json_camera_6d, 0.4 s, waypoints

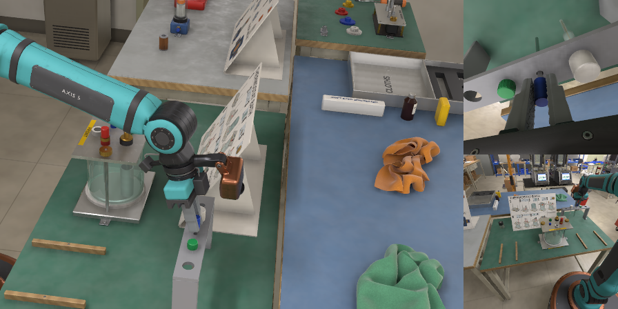R -76 141 1447, 18 86 47, 25 -51 82, 15. Camera 1841, 7 -84 -54
{"arm": {"position": [-0.076, 0.141, 1.447], "rotation": [-0.951, 0.029, 0.309, 0.253, -0.507, 0.824], "gripper": 0.015}}

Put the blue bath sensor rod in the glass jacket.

{"arm": {"position": [-0.076, 0.017, 1.385], "rotation": [-0.957, 0.042, 0.287, 0.226, -0.513, 0.828], "gripper": 0.007}}
